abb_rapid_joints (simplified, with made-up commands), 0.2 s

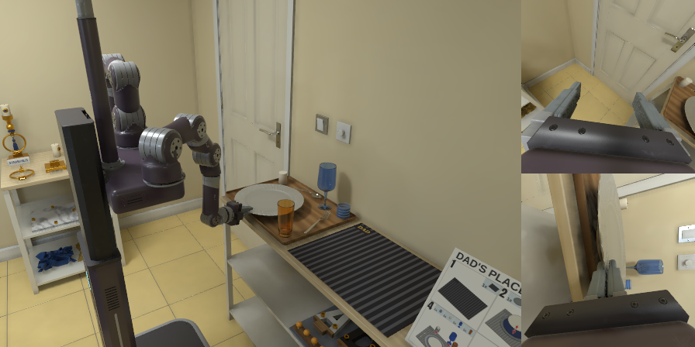R joints -35 86 43 59 19 -84 93, 478 18 849, 94 26 -24, 23 7 97, 7. L joints 91 -6 78 96 -66 -54 -165, 219 528 1093, 73 45 -51, 55 -84 3, 94. Torso joints 868. Base. Camera -253 -1268 1674, 48 78 -40, 85 -53 0
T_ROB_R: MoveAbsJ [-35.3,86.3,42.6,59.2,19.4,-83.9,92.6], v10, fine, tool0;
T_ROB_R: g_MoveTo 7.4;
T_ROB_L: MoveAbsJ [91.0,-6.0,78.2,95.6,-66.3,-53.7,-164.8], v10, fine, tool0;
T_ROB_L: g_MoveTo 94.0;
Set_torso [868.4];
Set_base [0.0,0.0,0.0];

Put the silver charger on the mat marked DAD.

T_ROB_R: MoveAbsJ [-35.3,83.6,44.5,60.7,19.5,-88.2,93.0], v150, fine, tool0;
T_ROB_R: g_MoveTo 0.0;
T_ROB_L: MoveAbsJ [91.1,-5.9,78.2,95.6,-66.3,-53.7,-164.8], v10, fine, tool0;
